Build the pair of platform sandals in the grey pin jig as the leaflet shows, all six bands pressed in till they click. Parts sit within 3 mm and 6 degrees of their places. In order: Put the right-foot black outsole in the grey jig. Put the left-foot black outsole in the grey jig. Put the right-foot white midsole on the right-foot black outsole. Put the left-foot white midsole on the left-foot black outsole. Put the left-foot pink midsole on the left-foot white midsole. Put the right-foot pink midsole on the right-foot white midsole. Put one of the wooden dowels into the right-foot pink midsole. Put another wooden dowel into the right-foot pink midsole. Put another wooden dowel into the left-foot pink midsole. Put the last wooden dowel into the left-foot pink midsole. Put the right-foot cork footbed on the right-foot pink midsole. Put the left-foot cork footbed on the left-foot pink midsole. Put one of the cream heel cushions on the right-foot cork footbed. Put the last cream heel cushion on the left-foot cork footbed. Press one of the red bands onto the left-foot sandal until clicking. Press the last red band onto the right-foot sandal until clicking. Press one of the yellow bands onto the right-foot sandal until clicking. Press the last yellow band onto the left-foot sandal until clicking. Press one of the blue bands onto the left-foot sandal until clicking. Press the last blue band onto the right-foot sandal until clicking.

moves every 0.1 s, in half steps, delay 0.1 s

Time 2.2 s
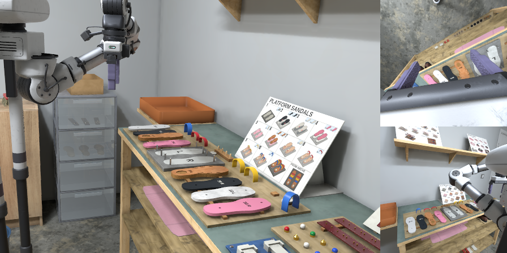C515 R443553540500600500491500600110e437523626

hold
B504498503
B513492512
B525485525
B537479536
B546474544
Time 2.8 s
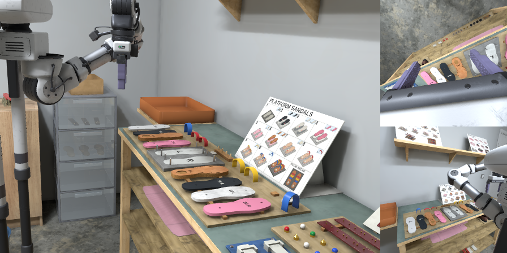C515 R452553543500600500486500599110e440523628

B551471548
B552471550
B550473548
B545475543
B536480535
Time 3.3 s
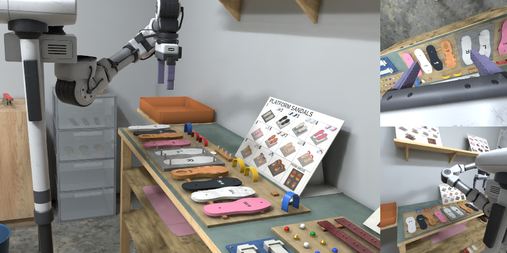C515 R483553557500600500469500595110e456523638

B525486524
B512493512
hold
hold
hold
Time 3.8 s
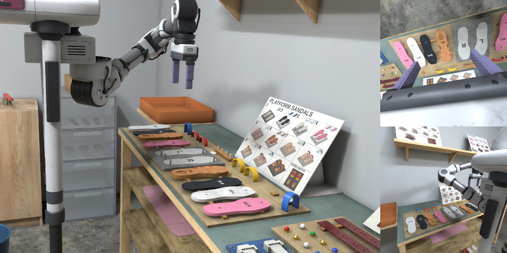C515 R493553563500600500463500593110e463523644

hold
hold
hold
hold
E490501
E470504
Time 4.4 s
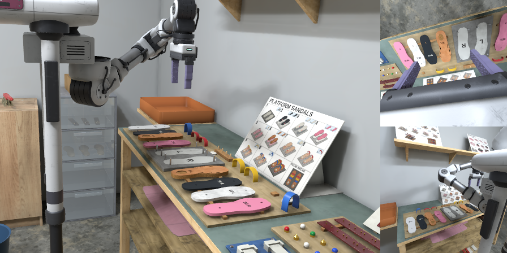C515 R493553563500600500463500593110e462523644

E451507
E449507
E465505
hold
hold
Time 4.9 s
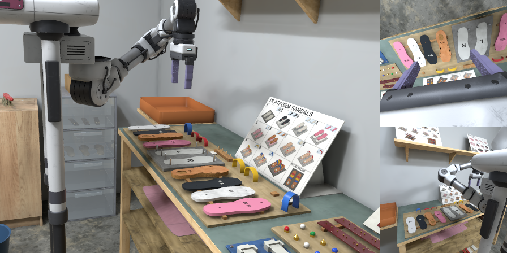C515 R493553563500600500463500593110e462523644

hold
hold
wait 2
R507520492500502500460
R516544483500502500460
R525566476500502500460
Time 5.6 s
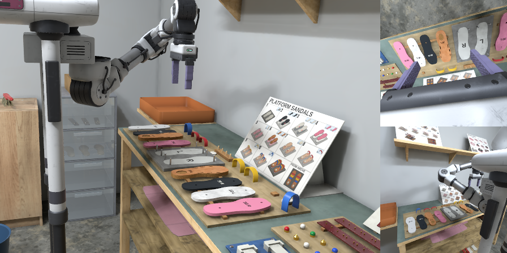C515 R494554562500600500463500593110e463524643

R531580472500504500500
R533588468500504500471
R533588468500504500500
R533586468500504500500
R533586468498504499500
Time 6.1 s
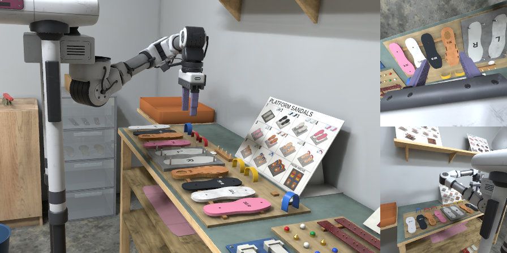C515 R501576555499600501466499594066e473531640

R533588466499504497500
R533588466501504498500
R533586468500504500500
R533586468498504499500
R529580471498504499500
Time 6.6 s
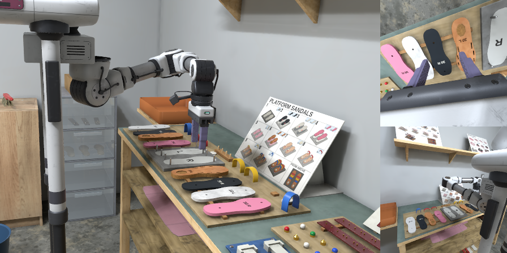C515 R510600546499600501470498595066e484541633

R527572476
R517554485501502498500
R507534492
R503514497
hold
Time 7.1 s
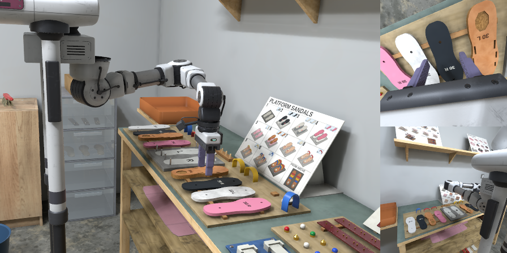C515 R515617541500600501473498596066e490550627

R500500500
hold
R500502500500500500497
R504516502500496500500
R508530501498492499500
R510542502498492499500
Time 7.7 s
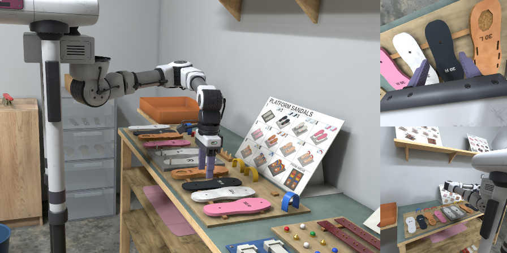C515 R516619541500600501471499596066e490550627

R508546501498492499500
R504538502
R500524500
R500510500
hold
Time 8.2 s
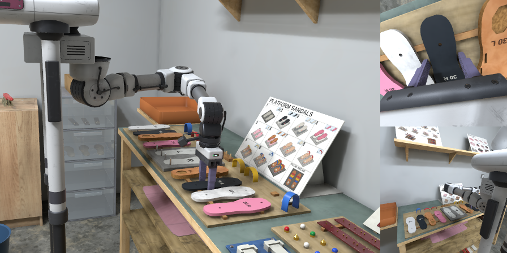C515 R517628541500600500467500594063e491556627

R500500500
R500500500500500500482
hold
hold
hold
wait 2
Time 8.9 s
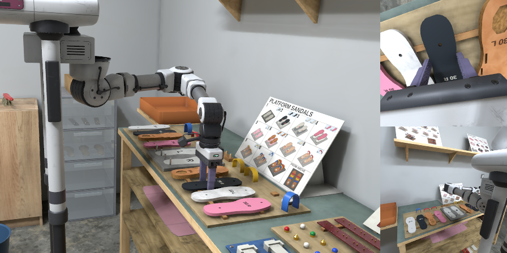C515 R517629541500600500467500594056e491556627

hold
hold
R498476504
R495454511
R487448536
R477458566
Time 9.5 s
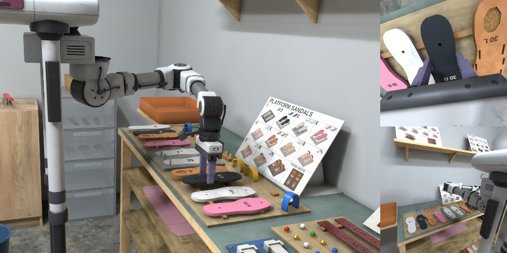C515 R516622543501600500467500594054e490553628

R471472587
R468484595499500502500
R467492597
R466494599
R466494599
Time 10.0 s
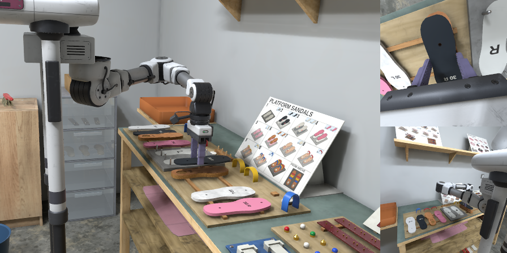C515 R509617567500600499467501594054e471549647

R467494597
R469496591
R473500582
R481508557
R489514532
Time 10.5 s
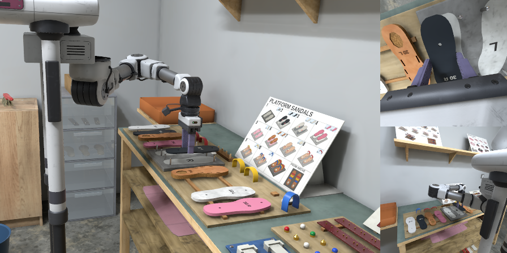C515 R501616591500600499467501594054e445549661

R495510513
R498504504
hold
hold
R500506500
R500512500501500503500
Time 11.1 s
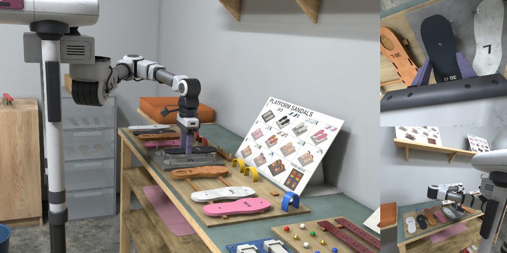C515 R500618594499600500467500594054e440550662

R498514499
R498516499
R500518500
R500518500
R500518500
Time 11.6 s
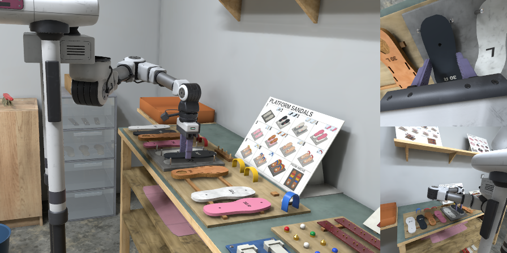C515 R499622594498600500467499594054e441552662

R500518500
R500516500
R500514500
R500510500
hold
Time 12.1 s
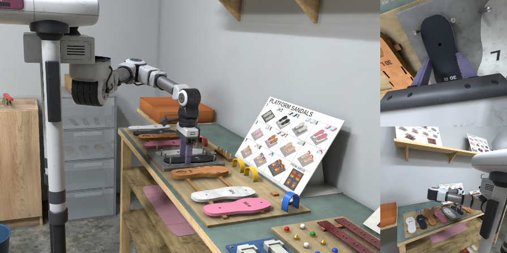C515 R499627594499600500467499594054e442554662

hold
R500502500500502500511
hold
hold
hold
hold
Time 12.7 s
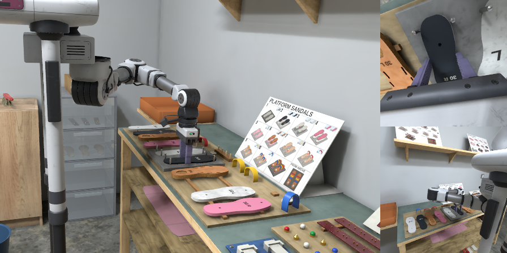C515 R499627594499600500468500595054e441554662

hold
hold
hold
R498472504500496500500
R496448509500490500500
R485450531502470501500
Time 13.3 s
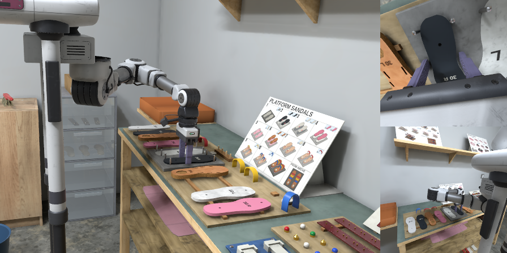C515 R499625594499600500467500594065e441553662

R476464553502448501500
R472480564500438500500
R471492566500434500500
R471498566500434500500
R471498566500434500500
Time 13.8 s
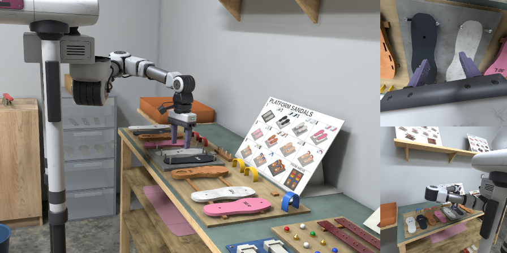C515 R493616607499600500429499570065e424547664

R470498568502434501500
R470498568502436501500
R471498566500436500500e432498492
R471498566500434500500e435502491
R471498566500434500500
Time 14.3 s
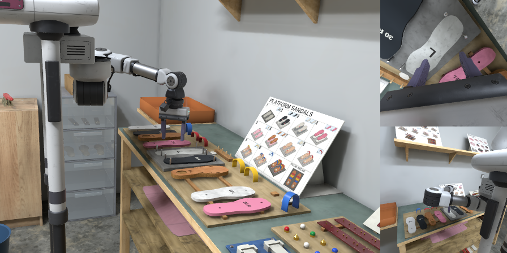C515 R486616625499600500401499516065e404545663

R471498566502436501500
R471498566502436501500
R471498566500434500500
R470498568500434500500
R470496568500436500500
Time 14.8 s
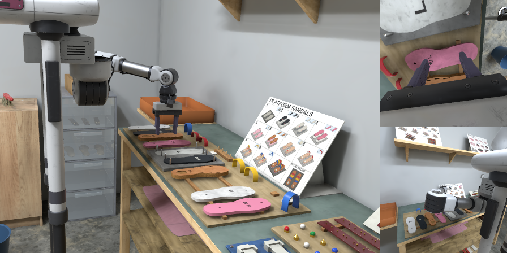C515 R478615643499600500410499455065e389544660

R471496566500436500500
R471498566502434501500
R471498566502434501500
R471498566500434500500
R471498566500436500500
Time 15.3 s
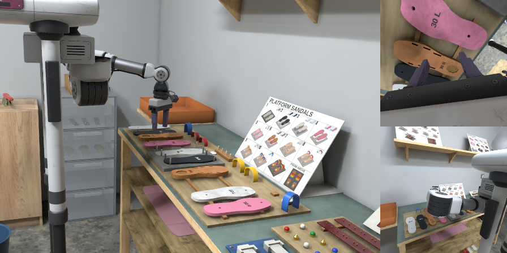C515 R470615661499600500453500412065e380542656

R470498568500436500500
R470498568502436501500
R471498566502436501500
R473500560500440500500
R477506551501448498500
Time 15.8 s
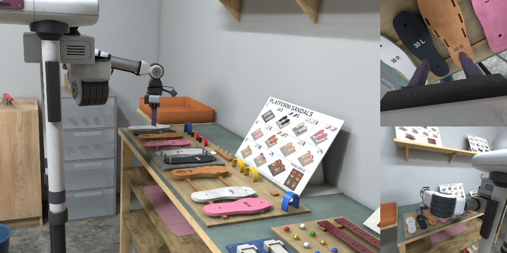C515 R462614679499600500512500401065e376541653

R486512535501464498500
R492516520500480500500
R496510509
R499504502502498501500
hold
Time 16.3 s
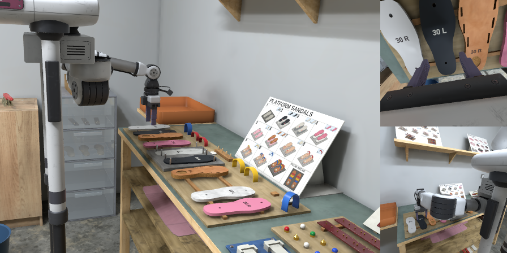C515 R458617688500600500541500409065e375542653

hold
R499516502
R497534501
R497544501499502502500
R497544501
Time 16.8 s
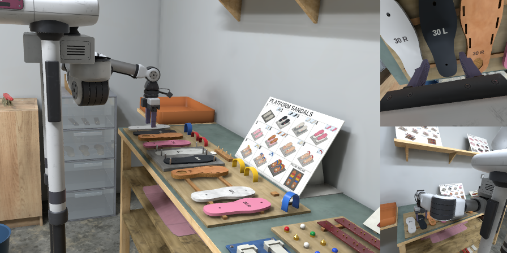C515 R458620688500600500541500409065e375543654

R499536502
R500524500
R500512500
hold
hold
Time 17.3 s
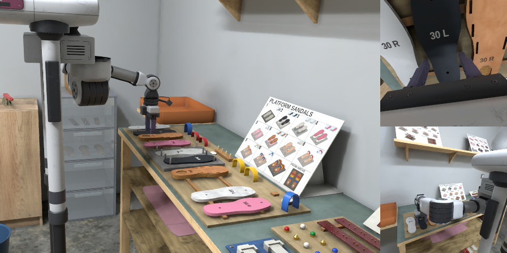C515 R458628688499600500540500408065e376547655

R500500500502500501480
hold
R500500500500500500500
hold
hold
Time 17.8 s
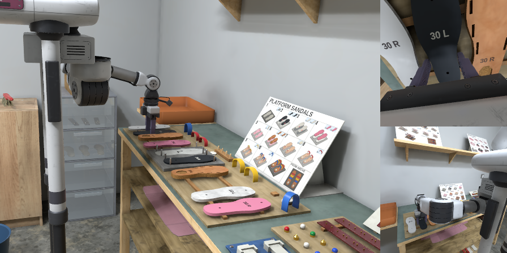C515 R458628688499600501540501408056e376547655

hold
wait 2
R501476498
R503454493e494482493
R512446470
R525452443
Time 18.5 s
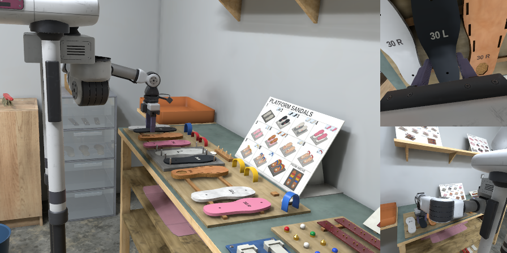C515 R458624688499600501540501408054e376545654

R536468422
R543486412
R544496408
R543498405
R543498405
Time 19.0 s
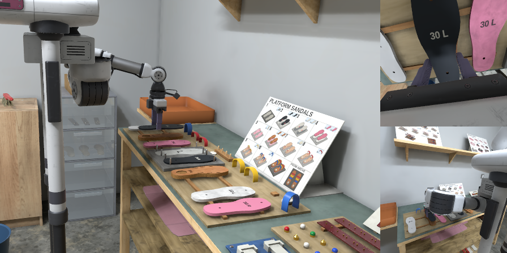C515 R467617667499600501540501408054e380539654

R543498405
R544498408
R544498408e557496519
R542496407e564498518
R542498407
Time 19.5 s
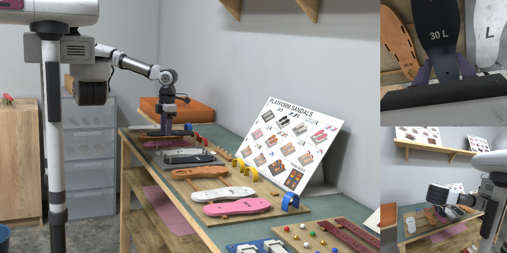C515 R479616642499600501540501408054e393536659

R540502413
R536506422
R525510445
R513514469
R505510487
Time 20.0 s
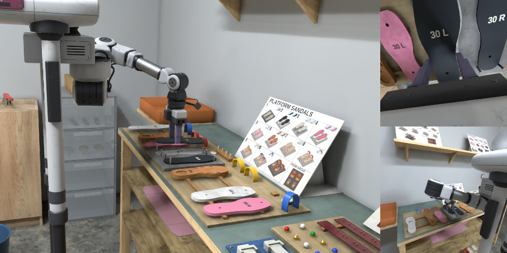C515 R488617621499600501540501408054e411534662

hold
hold
R499506502502498494500
R497512501504496491500
R498516499
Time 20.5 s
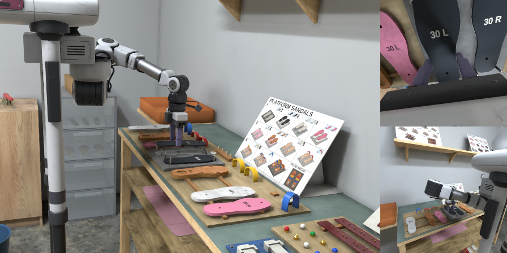C515 R489619619501600501541501409054e413535662

R500520500
R500522500
R500522500
R500520500
R500518500
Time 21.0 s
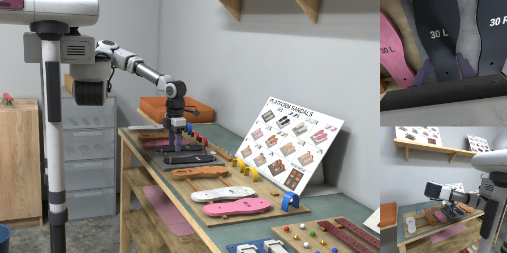C515 R489624619503600502542501409054e413538663

R500510500
hold
hold
R500502500500500500511
hold
hold
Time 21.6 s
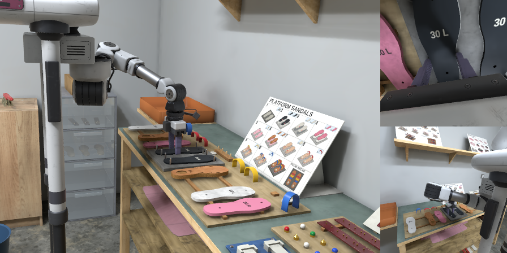C515 R489627619503600502542501409054e413539663

hold
R500500500
hold
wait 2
R498474504
R495450513
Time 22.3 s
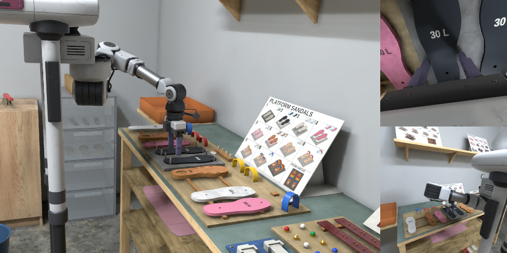C515 R489626619503600502542501409065e413539663

R481450542
R468464573500502500500
R458480593499504502500
R455490600
R455496600499502502500
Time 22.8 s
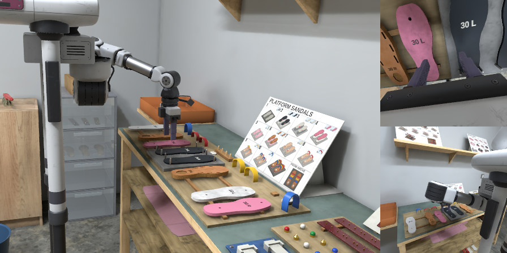C515 R481616636503600502540501408065e397534659

R457498601501502503500
R456498603501504503500
R455498600
R455498600500502500500
R455498600501502503500
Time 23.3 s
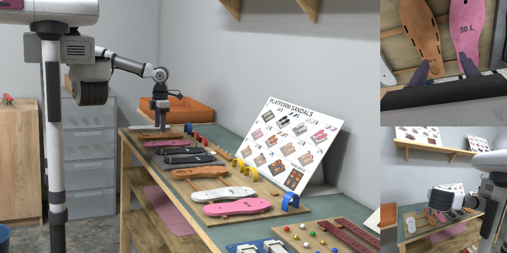C515 R469616663501600501538501407065e381537655

R454498602501504503500
R456498603
R455496600502502501500
R455496598501502503500
R459500596501502503500
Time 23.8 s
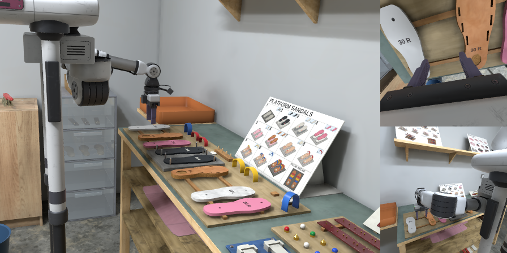C515 R457615691500600502535501406065e375540653

R462506588
R474512563500502500500
R486516535
R495512513502502501500
R498504504
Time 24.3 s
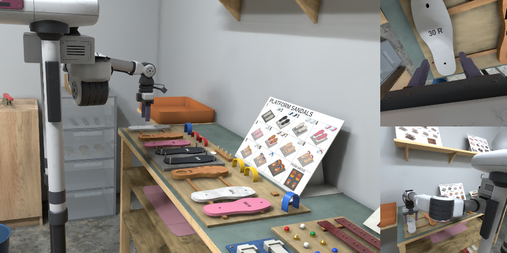C515 R450617708499600501534501406065e377544655

hold
hold
R500516500
R500532500
R500542500498500499500
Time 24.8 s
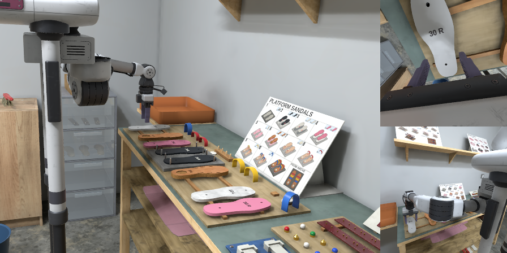C515 R450620708499600502533502406065e377545655

R502542501
R500534500
R500522500
R500510500
hold
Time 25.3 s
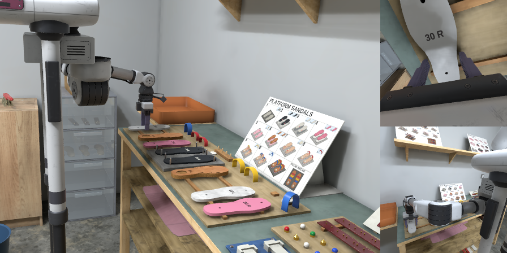C515 R450628708499600501533501406065e377550656

hold
R500500500500500500486
hold
hold
hold
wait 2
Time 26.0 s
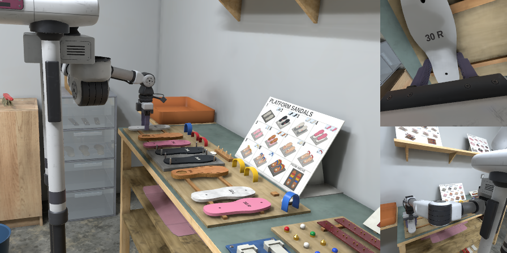C515 R450628708499600501533501406055e378550656

hold
hold
R503474493
R509452478e492478493
R523452449
R534468421
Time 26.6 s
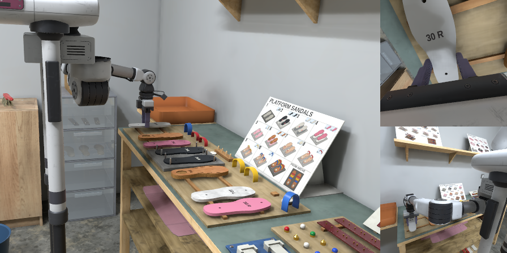C515 R451623706499600501533501406053e377547655

R542482403
R544492397
R547496396
R547494396
R547494396
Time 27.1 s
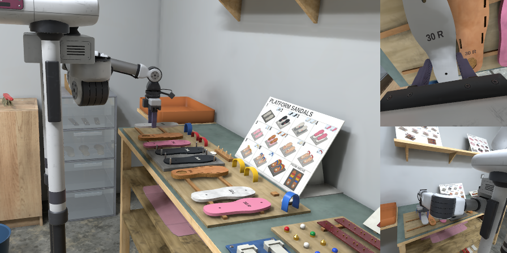C515 R461619681499600502533502406053e377541654

R546496398
R546496398
R545496395e541496517
R545496395
R546496398
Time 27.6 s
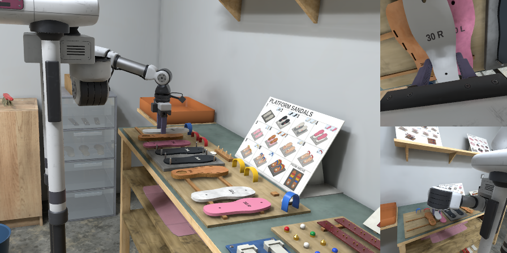C515 R474617653499600501533502406053e385537657

R546494398
R546494398
R544496397
R545496395
R545496395
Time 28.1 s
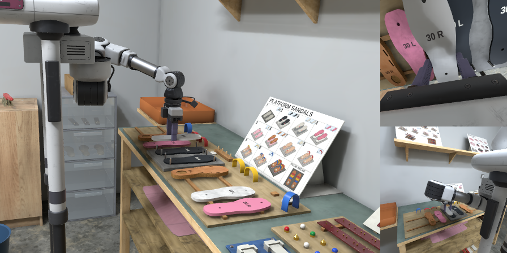C515 R486616625500600501533502406053e406534661

R546496398
R544500403
R538506412
R528516438
R515520467
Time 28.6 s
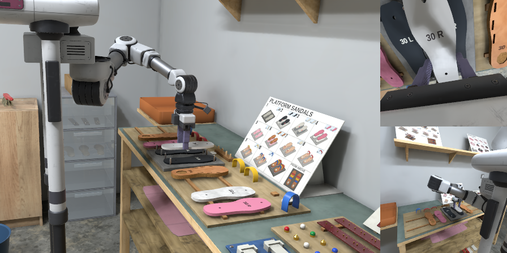C515 R497616598500600501533501406053e435532659

R505514487
hold
hold
hold
R501508503
